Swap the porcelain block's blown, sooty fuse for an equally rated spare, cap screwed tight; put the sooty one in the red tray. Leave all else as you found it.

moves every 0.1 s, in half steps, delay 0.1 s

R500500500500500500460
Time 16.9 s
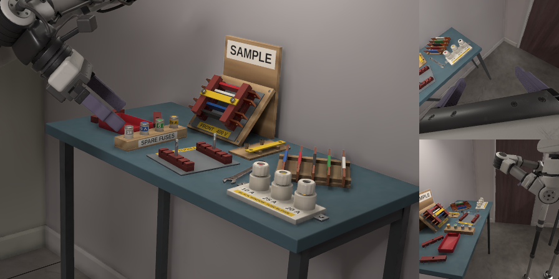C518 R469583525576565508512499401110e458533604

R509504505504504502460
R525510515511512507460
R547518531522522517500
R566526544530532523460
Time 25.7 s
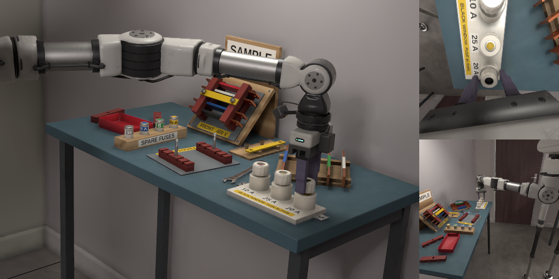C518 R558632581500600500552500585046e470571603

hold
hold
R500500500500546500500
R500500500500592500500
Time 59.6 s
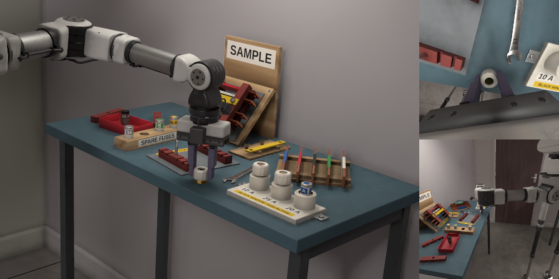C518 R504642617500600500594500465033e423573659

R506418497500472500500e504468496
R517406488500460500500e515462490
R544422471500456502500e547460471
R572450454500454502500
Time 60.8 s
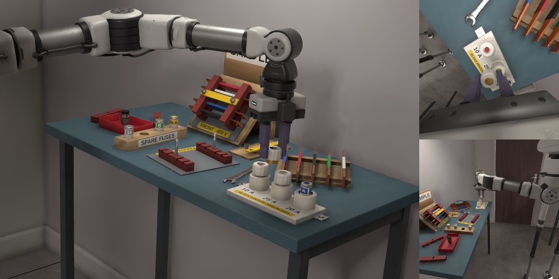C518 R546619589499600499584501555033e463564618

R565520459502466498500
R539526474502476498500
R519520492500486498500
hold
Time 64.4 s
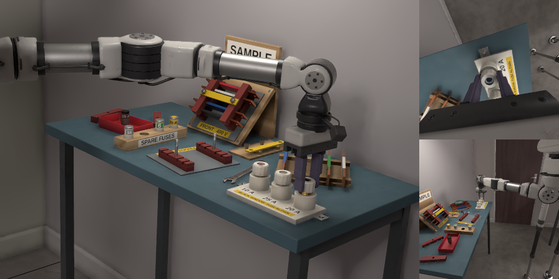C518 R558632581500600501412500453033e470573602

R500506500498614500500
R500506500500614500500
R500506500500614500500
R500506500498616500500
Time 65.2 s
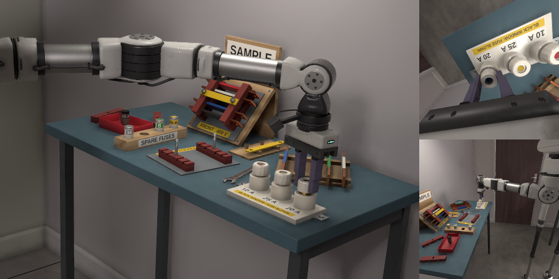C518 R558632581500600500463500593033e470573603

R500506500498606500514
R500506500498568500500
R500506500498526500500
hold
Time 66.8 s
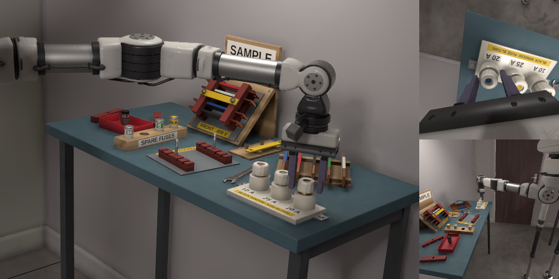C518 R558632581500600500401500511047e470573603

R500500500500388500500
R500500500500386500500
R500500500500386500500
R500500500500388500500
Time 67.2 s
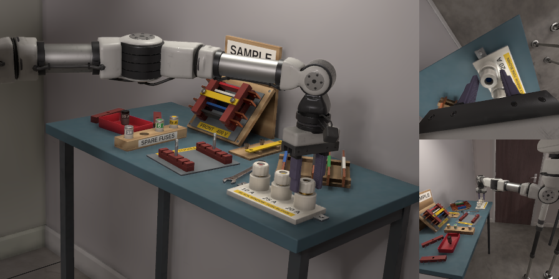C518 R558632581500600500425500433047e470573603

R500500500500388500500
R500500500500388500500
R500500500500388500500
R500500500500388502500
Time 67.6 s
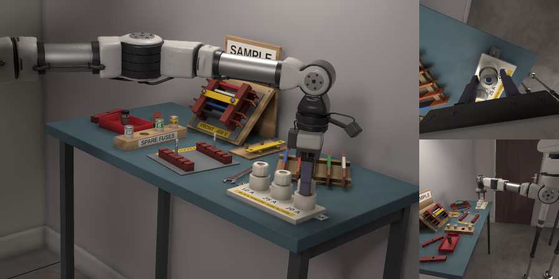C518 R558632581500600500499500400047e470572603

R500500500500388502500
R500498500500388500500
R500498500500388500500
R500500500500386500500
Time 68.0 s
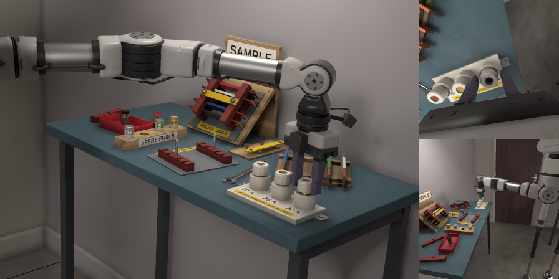C518 R558632581500600500573500432047e470572603

R500500500500386502500
R500498500500388502500
R500498500502388500500
R500500500502388500500e502508500
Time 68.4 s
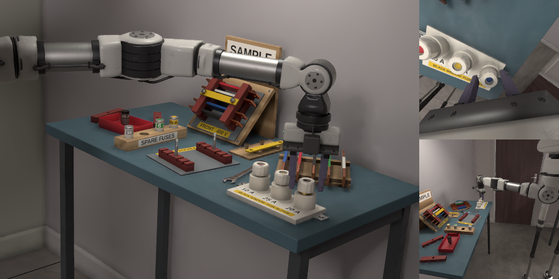C518 R558632581500600500600500510047e470572603

R500500500500388500500
R500502500500388500500
R500500500500394500500
R500498500500434500500
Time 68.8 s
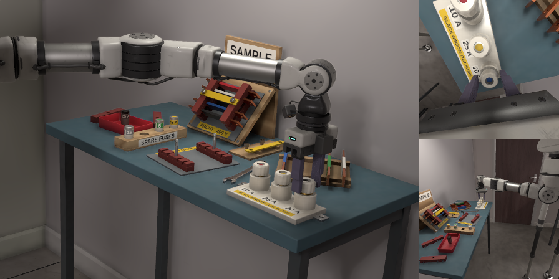C518 R558632581500600500561500579047e470573603

R500500500500476502500
hold
R500502500500500500460
R500500500500500500460
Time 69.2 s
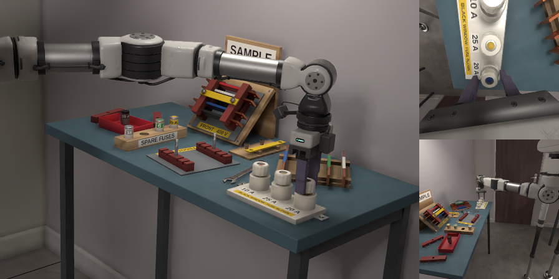C518 R558632581500600500552500585047e470573602

R500500500500500500460
R500500500500502500460
R500500500500502500466
hold
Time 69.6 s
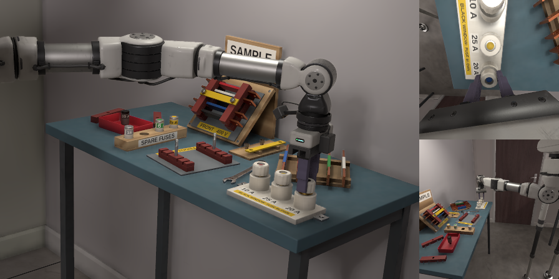C518 R558632581500600500553500585033e470573602

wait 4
R500500500498546500500
R500500500498592500500
R500500500498610498500
R500500500498612498500
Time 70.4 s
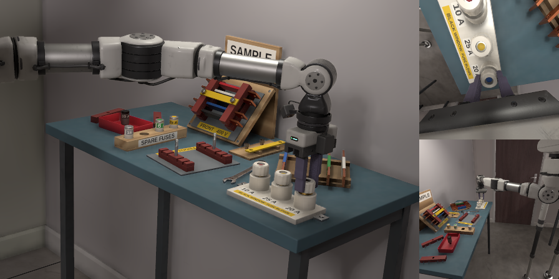C518 R558632581500600500584500555033e470573602

R500500500498612500500
R500500500498612500500
R500500500498614498500
R500500500498614500500
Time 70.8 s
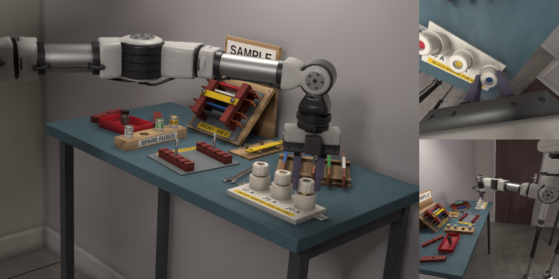C518 R558632581500600500597500475033e470573602

R500500500498612500500
R500500500498612500500
R500500500498612500500
R500500500498612500500
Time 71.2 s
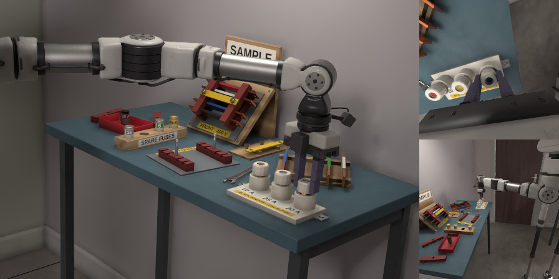C518 R558632581500600501546501411033e470573602

R500500500498612500500
R500500500498612500500
R500500500498612500500
R500500500498614500500
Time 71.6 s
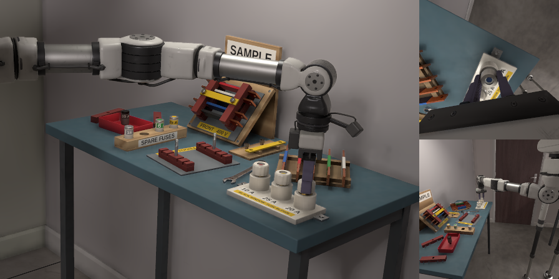C518 R558632581500600501465501406033e470573602

R500500500498614500500
R500500500498612500500
R500500500498612500500
R500500500498612500500
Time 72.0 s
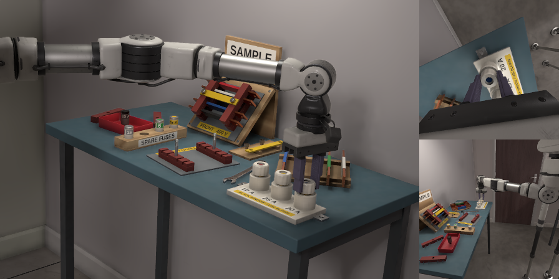C518 R558632581500600501407501463033e470573603

R500500500498612500500
R500500500498612500500
R500500500500614500500
R500500500500614500500
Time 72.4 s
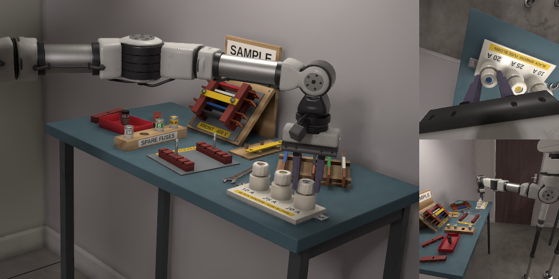C518 R558632581501600500410500544033e470573603

R500500500500612500500
R500500500500612500500
R500500500500614500500
R498500500500610500500
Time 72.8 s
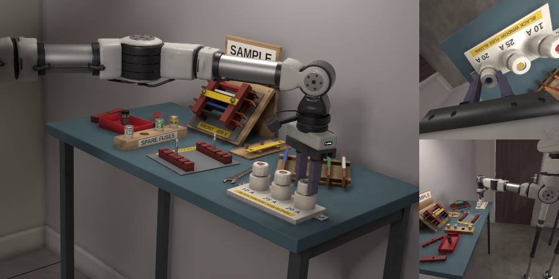C518 R559632581500600500470500595034e470574603

R498500500500572500500
R500500500500528500500
hold
hold
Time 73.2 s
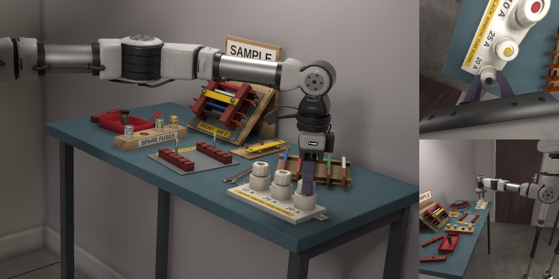C518 R558632581500600500509500600033e470574602

R500502500500510500522
hold
hold
hold
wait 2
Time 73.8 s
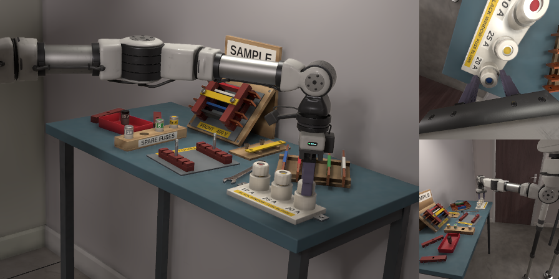C518 R558633581500600500512500599055e470574602

R500494500
R500474500
R498452500500500498500
R492430499499500488500
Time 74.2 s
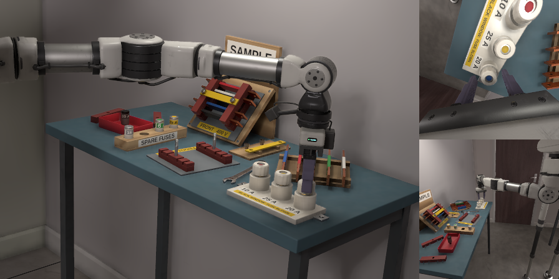C518 R558627581501600500513500599055e470571603

R482418500501500476500
R464424502501500470500
R444438498499500470500
R438452495499500474500
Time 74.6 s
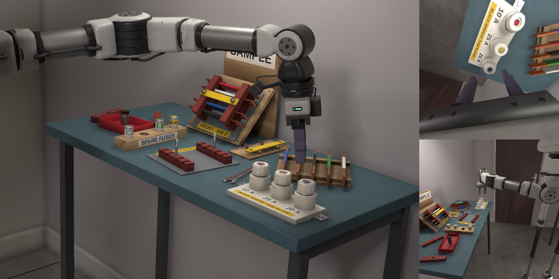C518 R551612581521598501512497599055e459562625

R448466496500500480500
R468480498499500488500
hold
R498500500
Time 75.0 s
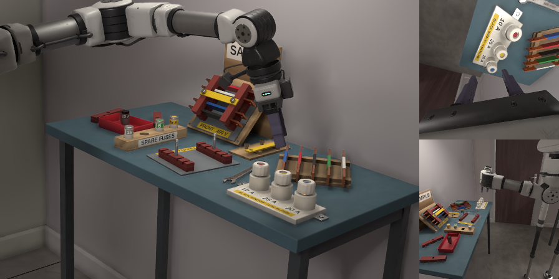C518 R543607581531595501512495599055e452559634

R500500498500500500500
hold
hold
hold
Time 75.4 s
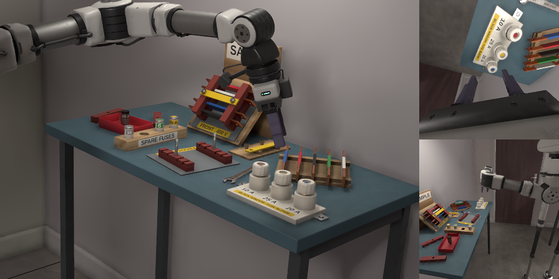C518 R543607581531595501512495599055e452559634

hold
hold
hold
hold
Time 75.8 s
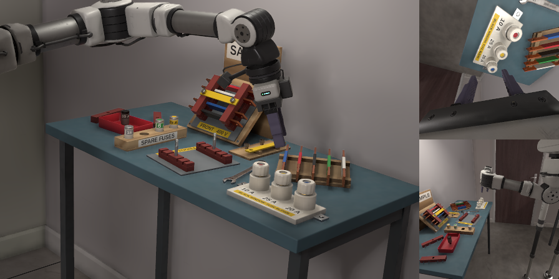C518 R543607581531595501512495599055e452559634

hold
hold
hold
hold
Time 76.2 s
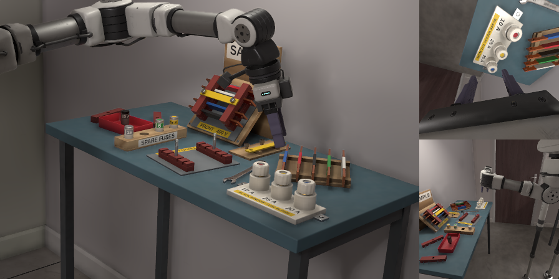C518 R543607581531595501512495599055e452559634

done
